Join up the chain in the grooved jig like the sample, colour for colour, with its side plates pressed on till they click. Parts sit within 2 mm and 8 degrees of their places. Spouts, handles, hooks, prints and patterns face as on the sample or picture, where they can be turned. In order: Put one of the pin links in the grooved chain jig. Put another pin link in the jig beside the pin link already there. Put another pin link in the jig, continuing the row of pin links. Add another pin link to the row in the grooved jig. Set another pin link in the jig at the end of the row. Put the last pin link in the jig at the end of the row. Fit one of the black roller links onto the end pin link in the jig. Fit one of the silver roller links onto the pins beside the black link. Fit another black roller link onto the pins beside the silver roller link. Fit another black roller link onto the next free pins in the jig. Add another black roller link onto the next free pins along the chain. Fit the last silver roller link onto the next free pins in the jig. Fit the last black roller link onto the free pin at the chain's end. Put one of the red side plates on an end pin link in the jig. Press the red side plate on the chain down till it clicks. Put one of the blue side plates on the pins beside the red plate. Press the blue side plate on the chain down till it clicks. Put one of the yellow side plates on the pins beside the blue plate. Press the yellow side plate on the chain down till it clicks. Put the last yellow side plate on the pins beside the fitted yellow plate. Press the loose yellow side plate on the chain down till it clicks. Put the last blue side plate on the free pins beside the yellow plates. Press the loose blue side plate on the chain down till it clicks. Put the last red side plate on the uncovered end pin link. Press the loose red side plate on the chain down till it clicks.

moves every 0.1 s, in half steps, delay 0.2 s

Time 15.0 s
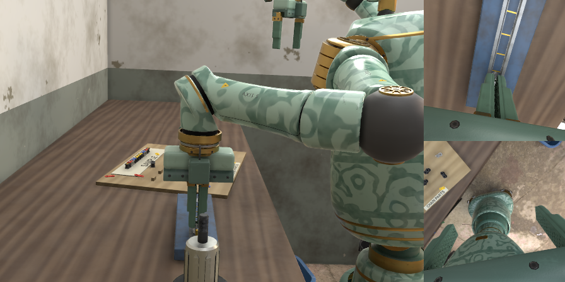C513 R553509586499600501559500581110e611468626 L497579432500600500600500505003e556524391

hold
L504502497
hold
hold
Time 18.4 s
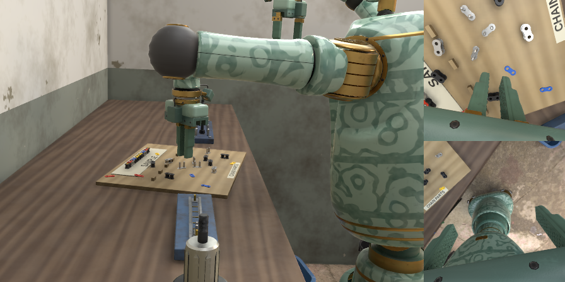C513 R552509586499600501559500581110e611468626 L485575530500600499561499420016e484509460

L496514507
hold
hold
hold
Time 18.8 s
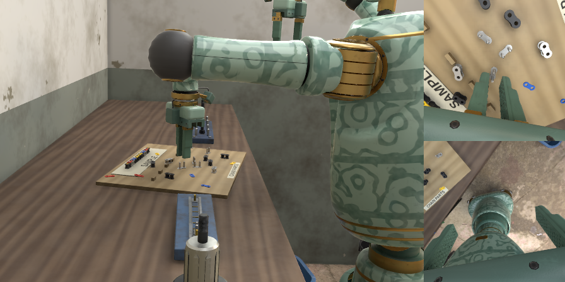C513 R552509586499600501559500581110e611468626 L485578534500600499557499418016e483511463

hold
hold
L499498497
hold
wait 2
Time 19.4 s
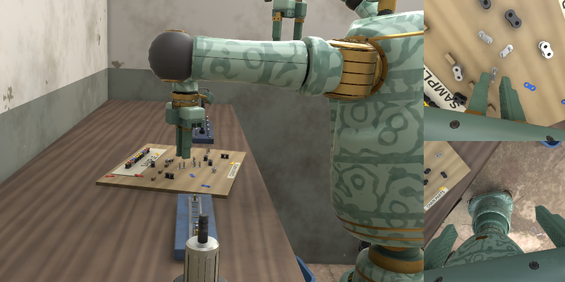C513 R552509586499600501559500581110e611468626 L485578533500600499557500418016e483511463

L500508500
L500518500502500501500
L502520501
L501516498
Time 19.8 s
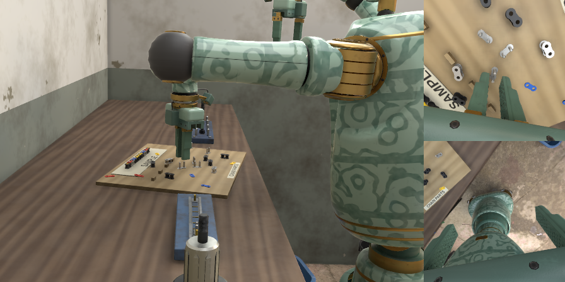C513 R552509586499600501559500581110e611468626 L484580534500600500557500418016e483512463

L501512498
L500506500
hold
hold
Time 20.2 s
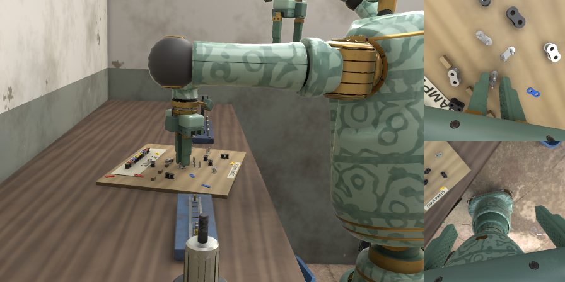C513 R552509586499600501559500581110e611468626 L484583534499600500557500418016e483514463

L503498499500500500484
hold
hold
L500500500
hold
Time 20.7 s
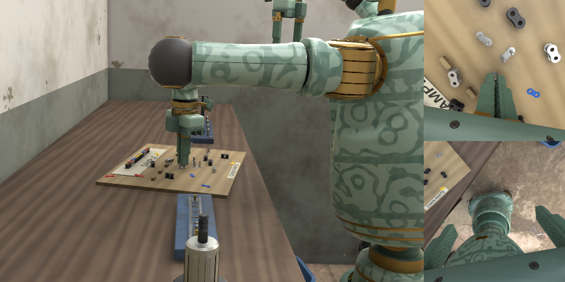C513 R552509586499600501559500581110e611468626 L485583534499600500557500418003e483514463

hold
L500488500
L501472498
L502456492500494500500
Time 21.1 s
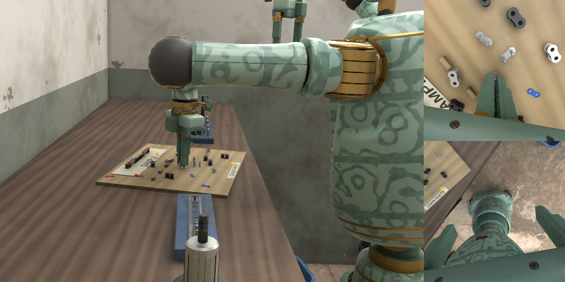C513 R552509586500600501559500581110e611468626 L484581534499600500557500418003e483513463

L503450481500490500500
L506462456500484500500
L510480428498478499500
L512492408498472499500
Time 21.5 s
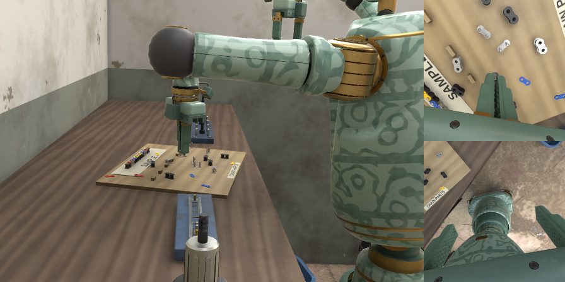C513 R552509586499600501559500581110e611468626 L485573529499600500563501422003e484508457

L512498399498470499500
L513500395498470499500
L514500393498468499500
L514500393498468499500
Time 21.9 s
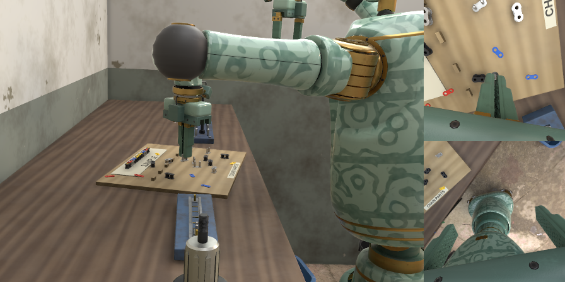C513 R552509586499600500559500581110e611468626 L488572508499600500578501438003e490508436

L514500393498470499500
L515500394498470499500
L514500393498468499500
L514500393498468499500
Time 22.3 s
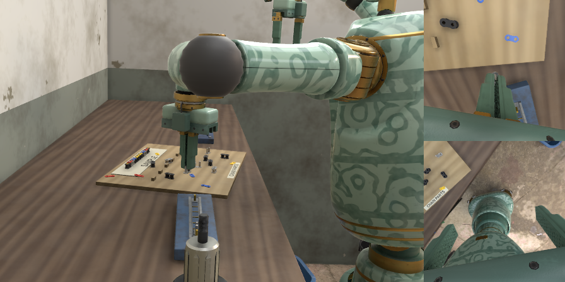C513 R552509586500600500559500581110e611468626 L491572485500600500591500458003e504512414

L514502393498468499500e604530427
L514500393498468499500e609534439
L514500393498470499500e608534450
L514500396497470501500
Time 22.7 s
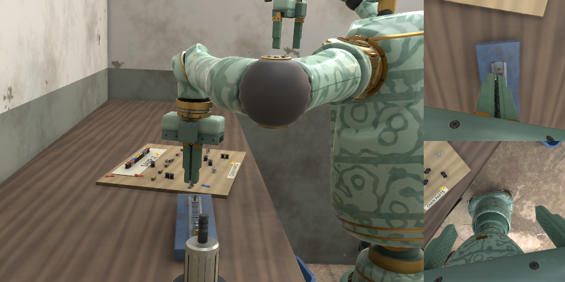C513 R552508586499600501559500581110e611468626 L494572459500600500599500483003e527519398

L511502401497470501500
L510510421498476499500
L506518444498482499500e551514491
L502522471e527520497
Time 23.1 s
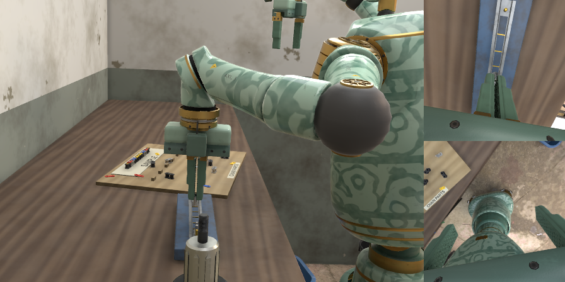C513 R553508586499600501559500581110e611468626 L496573442500600500600500501003e547523392

L500522491
L500514500
L500504500
hold
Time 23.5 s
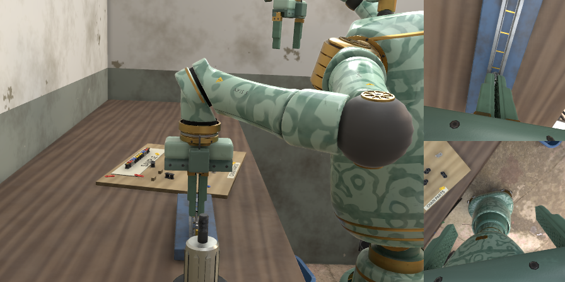C513 R552509586499600501559500581110e611468626 L496577438500600499600500505003e550526391

L501498498500498500500
hold
hold
L499506502
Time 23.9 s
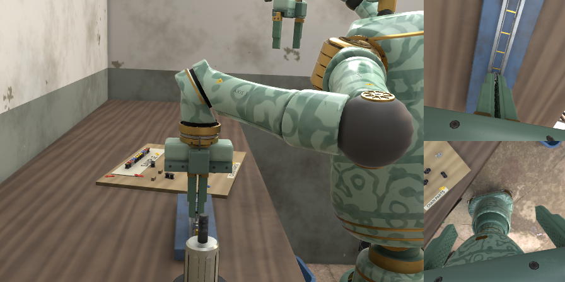C513 R552509586499600501559500581110e611468626 L496577438500600499600500506003e551526391

L499510502503500499500
L499510502
L502506501
L504502497
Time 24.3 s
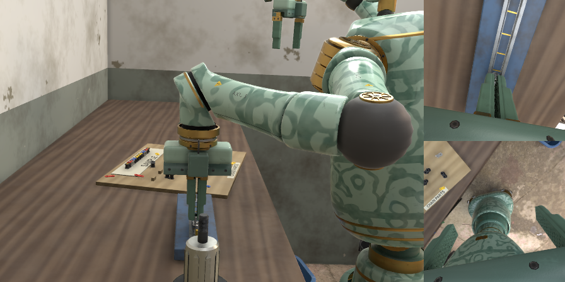C513 R552509586499600501559500581110e611468626 L496579439501600500600499506003e551527392

L505502496
hold
hold
L503500499500500500513
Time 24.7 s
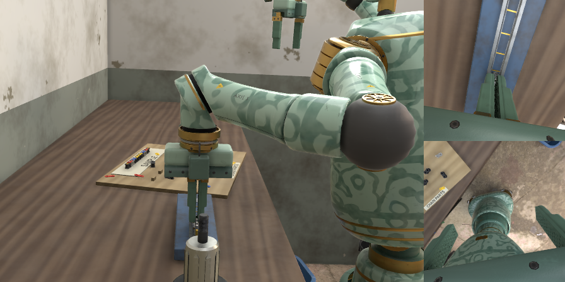C513 R552509586500600501559500581110e611468626 L497579438501600500600499506003e551527392

hold
hold
hold
hold
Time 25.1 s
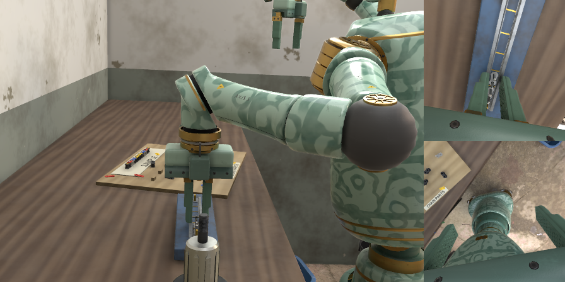C513 R552509586499600501559500581110e611468626 L497579438501600500600499506016e552527391

hold
L500486500
L500474504500498500500
L501476523500490500500
L501484544498480499500e460480503
L496490564498470499500e438480509
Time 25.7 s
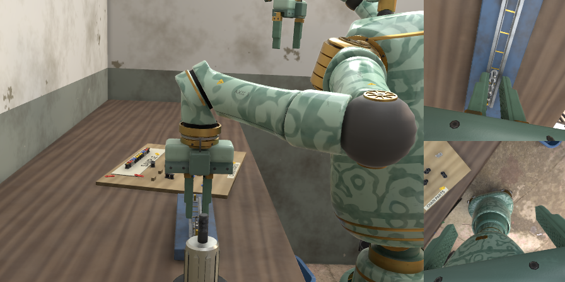C513 R553508586499600501559500581110e611468626 L497575440501600500600499509016e550524391

L496496578500464500500e425476516
L497500583500462500500e419478522
L499498584500462500500
L498498586502462501500
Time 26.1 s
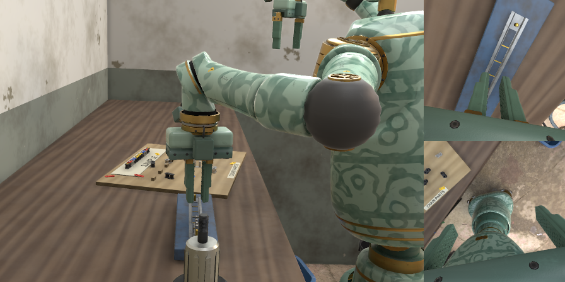C513 R552509586499600501559500581110e611468626 L496574456501600499594500534016e534519395

L498500586502462501500
L497498583500462500500
L496498585500462500500
L498498586502462501500
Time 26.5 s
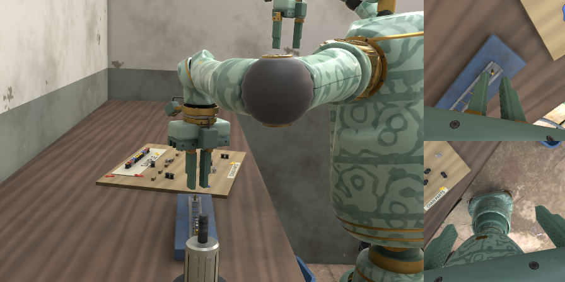C513 R553508586499600501559500581110e611468626 L495574475500600499581500559016e514515406

L497500583502462501500e430482573
L497498583502462501500
L496498585502462501500
L498500586500462500500
